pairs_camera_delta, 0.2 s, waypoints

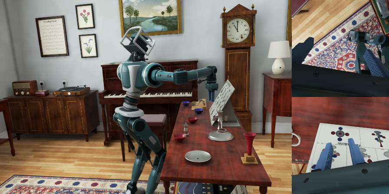R 467 17 1763, 5 98 22, -13 -21 97, 34. L -41 -170 2473, 7 98 20, 49 14 -86, 110. Base. Camera 592, -6 -98 -21

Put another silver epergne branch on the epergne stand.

R: position x=+3 y=-4 z=+37 rotation rx=-0.6 ry=-12.0 rz=-2.4 | L: position x=-1 y=+0 z=+0 | base forward=+0 left=+0 turn_left=+0.0
